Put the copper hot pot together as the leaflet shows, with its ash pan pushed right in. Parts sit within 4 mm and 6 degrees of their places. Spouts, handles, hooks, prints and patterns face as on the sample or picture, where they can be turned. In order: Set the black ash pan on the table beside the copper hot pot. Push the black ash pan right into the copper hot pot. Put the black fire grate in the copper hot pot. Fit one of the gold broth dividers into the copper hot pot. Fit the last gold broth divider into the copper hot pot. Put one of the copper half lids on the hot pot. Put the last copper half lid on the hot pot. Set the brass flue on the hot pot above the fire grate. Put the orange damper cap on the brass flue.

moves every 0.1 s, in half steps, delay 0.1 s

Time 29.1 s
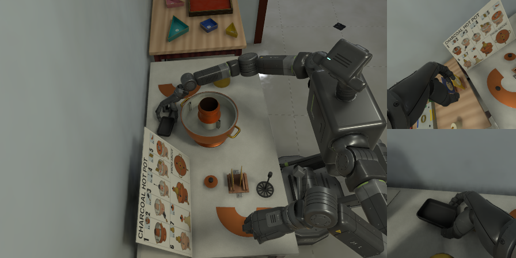C555 R449799473493583444402504518066t515503624i524584626m506586625r490540566l479539560e552752516 L536715312500600500600500503036t515479624i524428626m506427625r490460565l479461559e622705284

Rt503539494i499484498m500481496r500500497l500500497
Rt504549488i498476497m500476494r500500497
R501490502r500500497l501500497
R501482502t504548487i498474496m499475493r500500497
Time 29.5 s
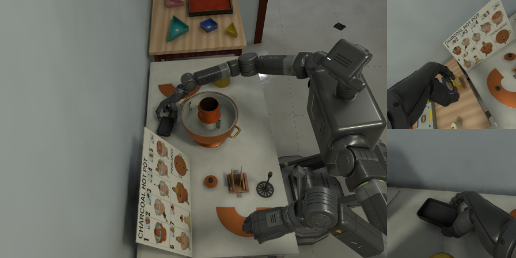C555 R449799473493583444402504518061t515508625i524584625m506584625r490540563l479539557e552752516 L536715312500600500600500503036t515479624i524428626m506427625r490460565l479461559e622705284

R501476502r500500497l501501498
R501478502r500500497l500501498
R502476503498498504500
R502472506497498510500r500501497l500500498
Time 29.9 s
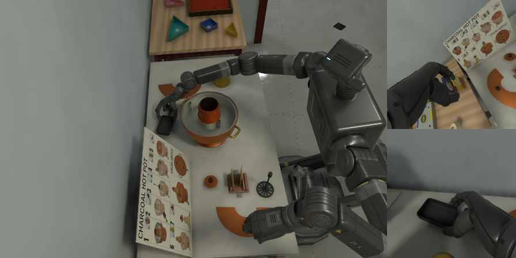C555 R449795473492582444402503518061t515508625i524584625m506584625r490540560l479540554e552751518 L536715312500600500600500503036t515479624i524428626m506427625r490460565l479461559e622705284

R501460514495500517500
R499446518493502523500l500501498
R499428524491504530500
R501420527490504536500r500501499e534494542
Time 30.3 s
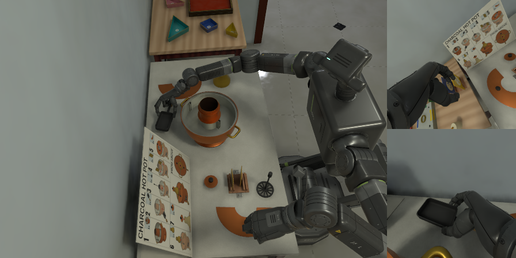C555 R448787476482579441402491518061t515508625i524584625m506584625r490541558l479541552e557751524 L536715312500600500600500503036t515479624i524428626m506427625r490460565l479461559e622705284

R503414533490504539500e535494544
R505410535489506537500e534496540
R507410538487510536500r499501499l500501499e535502534
R508408542486514534500e535506528
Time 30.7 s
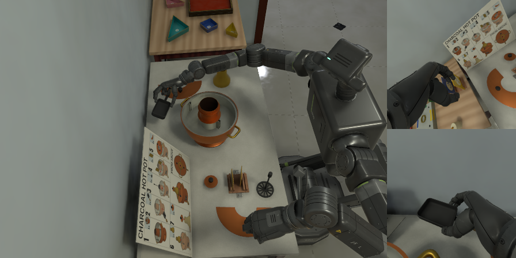C555 R447767483457565437410465525061t515508625i524584625m506584625r490542557l478541551e564750532 L536715312500600500600500503036t515479624i524428626m506427625r490460565l479461559e622705284

R513408548485516532500
R518410552485520530500
R526414559486526524500
R535422567486532514500
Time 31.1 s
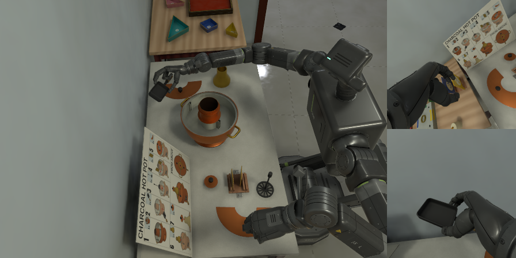C555 R449750492439549438422451539061t515508625i524584625m506583625r490542556l478542551e572756535 L536715312500600500600500503036t515479624i524428626m506427625r490460565l479461559e622705284

R543438570485534504500
R550454570486536496500
R554474562489534486500
R558488556491532479500
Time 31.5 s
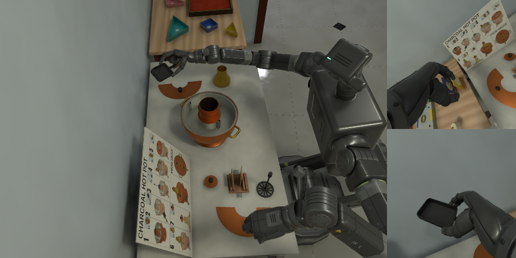C555 R458738507424543451435455561061t515508625i524584625m506583625r490542556l478542551e579764535 L536715312500600500600500503036t515479624i524428626m506427625r490460565l479461559e622705284

R561504551493528472500
R563516544495526468500
R568526541497520464500
R571536535497516464500
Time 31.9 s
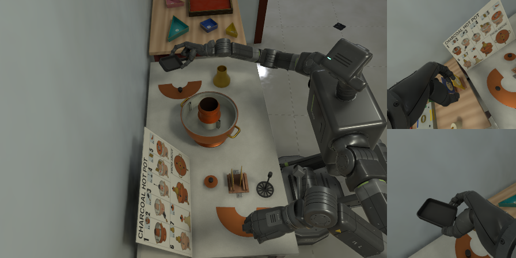C555 R470740517425555464442470575061t515508625i524584625m506583625r490542556l478542551e586762540 L536715312500600500600500503036t515479624i524428626m506427625r490460565l479461559e622705284

R577546533499510460500
R581554528498502458500e558462544
R586560521499492460500e569456545
R586564511500484462500
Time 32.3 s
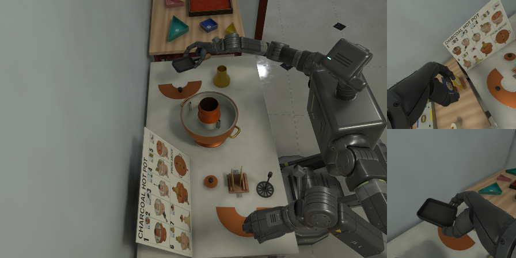C555 R486750524439572466440487579061t515508625i524584625m506583625r490542556l478542551e598756548 L536715312500600500600500503036t515479624i524428626m506427625r490460565l479461559e622705284

R581560502501476469500
R570550498499472476500
R555540495498472484500
R539528495497476490500
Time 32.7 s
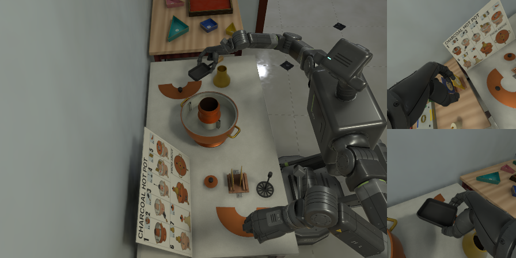C555 R502763524461582458427500568061t515508625i524584625m506583625r490542556l478542551e611753551 L537714312500600500600500503036t515479624i524428626m506427625r490460565l479461559e622705284

R526518494498484494500
R515508496499490496500
hold
hold
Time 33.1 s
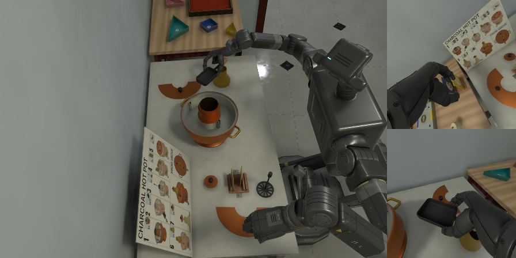C555 R507766523469582453420504560061t515508625i524584625m506583625r490542556l478542551e614754551 L536714312500600500600500503036t515479624i524428626m506427625r490460565l479461559e622705284

hold
hold
hold
R500498500
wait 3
R500492500 L503494500
R502480499501500502500e499494496 L504482499e510478503
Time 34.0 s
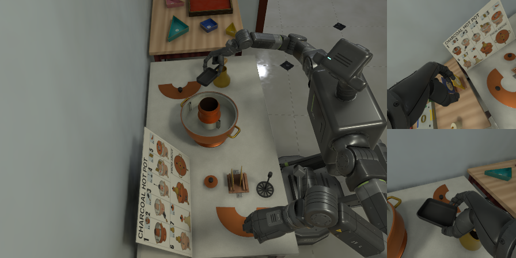C555 R507767523469583453420504560061t515508625i524584625m506583625r490542556l478542551e614754551 L536714312500600500600500503036t515479624i524428626m506427625r490460565l479461559e622705284

R503462500e498484491 L504466499e518452504
R503448500e498470491 L504450499500500503500e523428507
R503442500e495462494 L503444500e523418510
R502444499500500500500e496460495 L503446500e520420509
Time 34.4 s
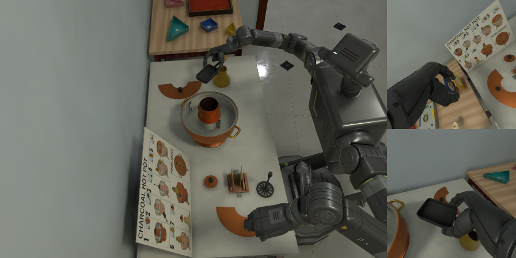C555 R508757523468582453420503560061t515508625i524584625m506583625r490542556l478542551e613749549 L537705312499600500600501503036t515479624i524428626m506427625r490460565l479461559e627692285

R500452500e499462496 L500454500e515430506
R498456501e499462496 L499456498e512436506
R498454501e499462496 L499456498e511438507
R500456500e499464496 L499460498e509442505
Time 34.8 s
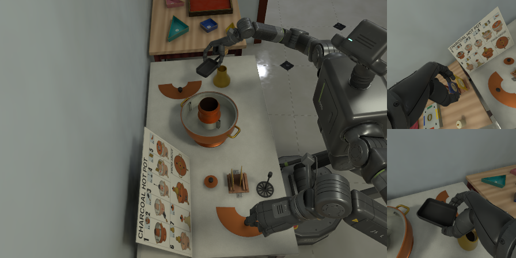C555 R507749523468582453420503560061t515508625i524584625m506583625r490542556l478542551e612741548 L537696312499600500600501503036t515479624i524428626m506427625r490460565l479461559e630677287

R500460500e499466493 L498464501e508446504
R500460500e499464493 L497460500e507442505
R500460500e499464493 L497460500500500500500e505444503
R499462498e499464493 L497464500e505446503
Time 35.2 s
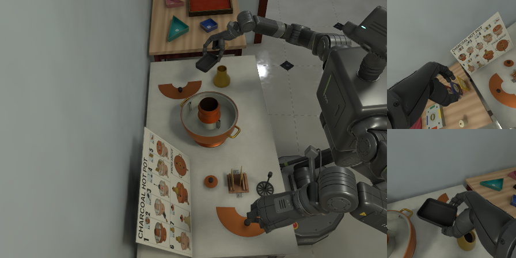C555 R508739523468582453420503560061t515508625i524584625m506583625r490542556l478542551e612734547 L537687312499600500600501503036t515479624i524428626m506427625r490460565l479461559e631665288

R499472498e500470490 L497472500e503454500
R500484500e500486490
R500496500500500497500 L499498498502500499500
hold
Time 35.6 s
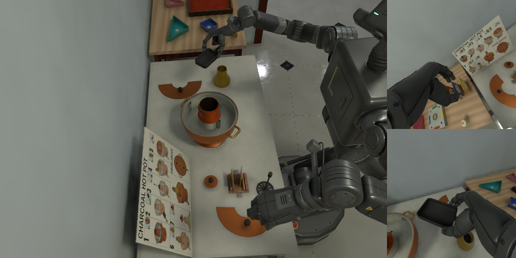C555 R507736523468582453420503560061t515508625i524584625m506583625r490542556l478542551e612730545 L537684312500600500600500503036t515479624i524428626m506427625r490460565l479461559e632659288

R498494501500500500500
hold
hold
R508504497
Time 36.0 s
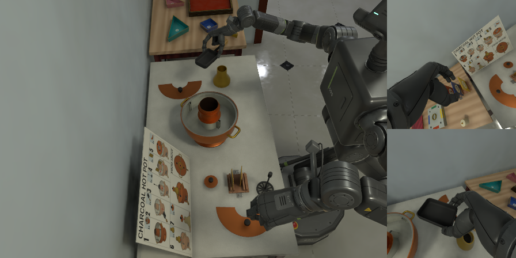C555 R507736523469583453420504560061t515508625i524584625m506583625r490542556l478542551e612730545 L537684312500600501600500503036t515479624i524428626m506427625r490460565l479461559e631659288

R514514492
R527532486 L500498500
R538548480
R551568475
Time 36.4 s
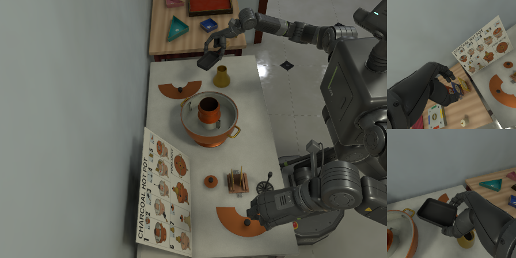C555 R511741521469583453420504560061t515508625i524584625m506583625r490542556l478542551e618734544 L537684312500600501600500503036t515479624i524428626m506427625r490460565l479461559e632659288

R557578472
R560582470502500499500
R562582469
R562584469
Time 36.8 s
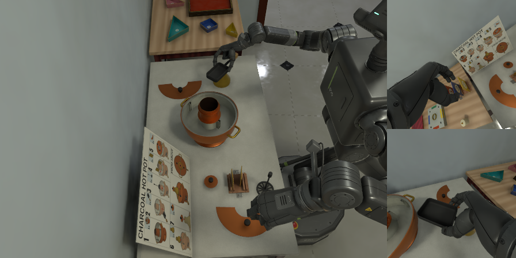C555 R523758515469583454420503560061t515508625i524584625m506583625r490542556l478542551e634743537 L537684312500600501600500503036t515479624i524428626m506427625r490460565l479461559e632659288

R559584468
R557582465
R549580466
R534574463
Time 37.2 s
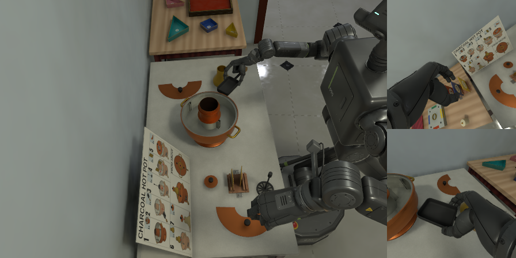C555 R535775508469583454420503560061t515508625i524584625m506583625r490542556l478542551e649749526 L537684312500600501600500503036t515479624i524428626m506427625r490460565l479461559e632659288

R515564458
R495552455
R482544455
R474536457498502501500
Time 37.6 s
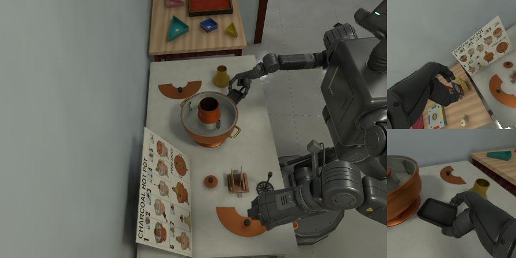C555 R538788499469583454420503560061t515508625i524584625m506583625r490542556l478542551e650755517 L537684312500600501600500503036t515479624i524428626m506427625r490460565l479461559e631659288

R472528461
R475518471498500501500
R484508482
R492502493
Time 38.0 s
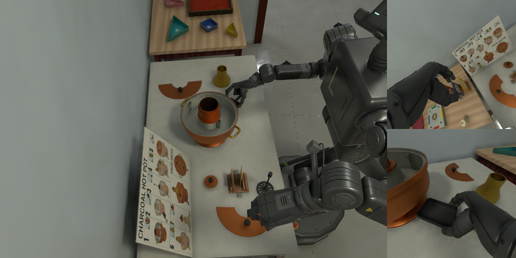C555 R533794492468582453420503560061t515508625i524584625m506583625r490542556l478542551e646760511 L537684312500600501600500503036t515479624i524428626m506427625r490460565l479461559e632659288

hold
hold
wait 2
R497500502
hold
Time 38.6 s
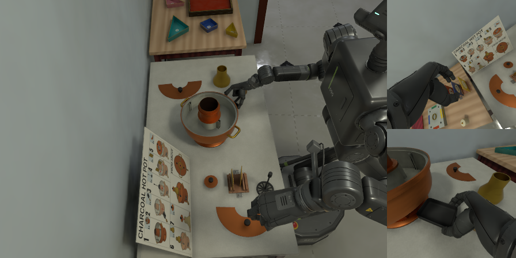C555 R532794492468582453420503560061t515508625i524584625m506583625r490542556l478542551e645760510 L537684312500600501600500503036t515479624i524428626m506427625r490460565l479461559e632659288

hold
R500498503
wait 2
R493500495
R488502489
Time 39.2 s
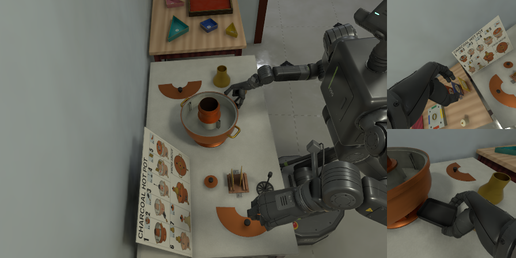C555 R532794492468582453420503560061t515508625i524584625m506583625r490542556l478542551e645760510 L537684312500600501600500503036t515479624i524428626m506427625r490460565l479461559e632659288

R485504484498500501500
R484506482
R484504482498500501500
R486502486
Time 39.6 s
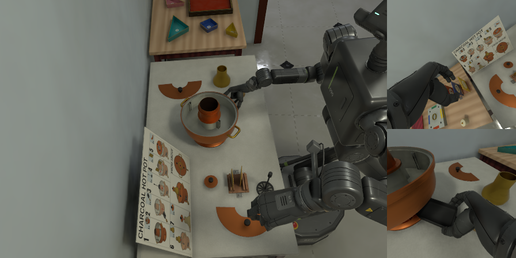C555 R529796488467582452420503560061t515508625i524584625m506583625r490542556l478542551e642762507 L537684312500600501600500503036t515479624i524428626m506427625r490460565l479461559e632659288

R487502487e488506494
R487502487e487506493
R488502489e488504492
R490502490e491504492
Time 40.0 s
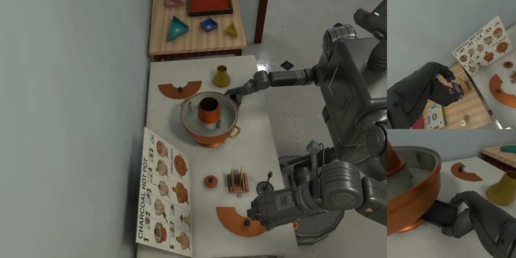C555 R526796485467581452420503560061t515508625i524584625m506583625r490542556l478542551e640764505 L537684312500600501600500503036t515479624i524428626m506427625r490460565l479461559e632659288

R493504495
R496506498
R497504500
hold
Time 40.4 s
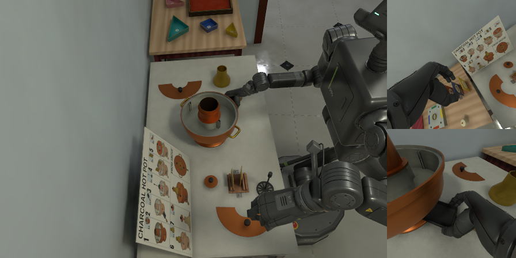C555 R525797484467581452420503560061t515508625i524584625m506583625r490542556l478542551e639764504 L537684312500600501600500503036t515479624i524428626m506427625r490460565l479461559e632659288

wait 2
R502502499t502525497i499487499m500487498
Rt499500500i500499500m500499500
R502502499t500499500i500501500m500501500
Rt500499500i500502500m500502500
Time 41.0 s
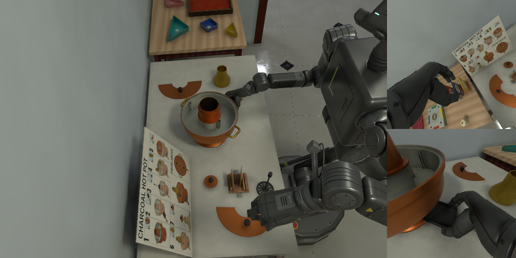C555 R526797483467581452420503560065t515505625i524585625m506584625r490542556l478542551e639764504 L537684312500600501600500503036t515479624i524428626m506427625r490460565l479461559e632659288

Rt500499500i500502500m500502500
Rt500499500i500503500m500503500
Rt500493499i500508500m500508500r500500503l500498503
Rt500492499i500510500m500510500r500499504l500499503
Rt500495500i500506500m500507500r500498508l501498506
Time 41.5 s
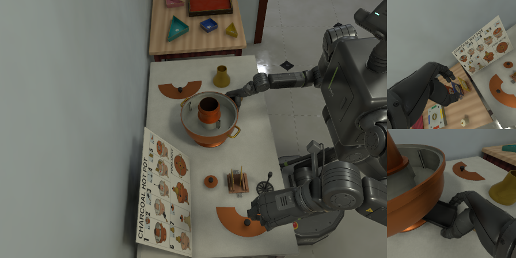C555 R526798483467581452420503560079t515499624i524593625m506593626r490542558l478541553e639764504 L537684312500600501600500503036t515479624i524428626m506427625r490460565l479461559e632659288

R500498503t500499500i500501500m500502500l501500503
R503494510l500500503
R511488520500500497500t500504500i500497500m500498500r500500503l500499503
R522484534502500496500t500509500i500492500m500492500
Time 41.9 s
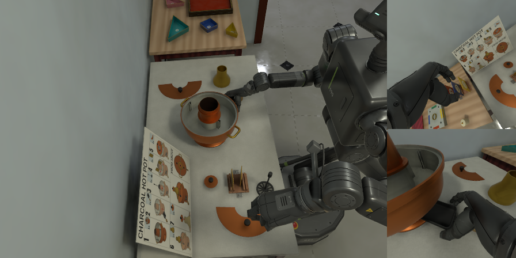C555 R527797485468582452420503560081t515499624i524594625m506595626r490540565l478540557e640764505 L537684312500600501600500503036t515479624i524428626m506427625r490460565l479461559e632659288

R534486549t500514500i500488500m500488500l501499502
R549498565t500513500i500488500m500488500
R559506578502500499500t500512500i500488500m500488500
R566512583t500506500i500493500
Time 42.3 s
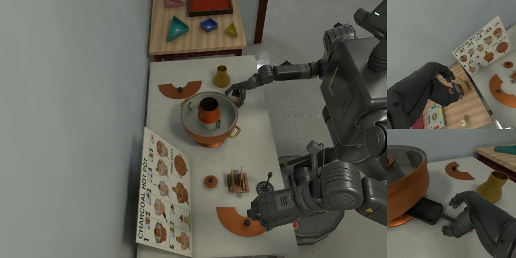C555 R537796497469583453420504560052t515514624i524580625m506581626r490540566l479539559e650757515 L537684312500600501600500503036t515479624i524428626m506427625r490460565l479461559e632659288

R562512578t500510499i499495499m500495498r500500499l500500499
R549510565t500499500i500498500m500498500r500501500l500500501
R531508552t500503500i500496500m500496500r500501500
R505508539t500506500m500497500l501500500
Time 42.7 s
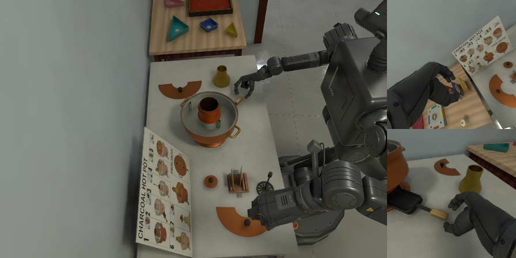C555 R547798511469583454420504560042t515518624i524574625m506575625r490541566l479539560e660746523 L537684312500600501600500503036t515479624i524428626m506427625r490460565l479461559e631659288

R484510528t502525494i499488498m500489497r500500497l500500498
R474508518t500501500i500499500m500499500r500499500l500500499
R476504511l500500501
R487502506
